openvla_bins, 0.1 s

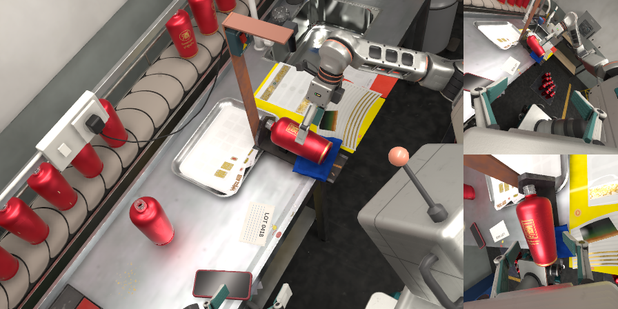R 220 -71 1383, -19 73 66, 51 -51 70, 102. L 50 278 1007, 46 -45 77, 80 -16 -57, 144. Camera 1250, -19 -53 -82

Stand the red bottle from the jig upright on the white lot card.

126 133 133 128 128 128 181 128 128 128 128 128 128 255
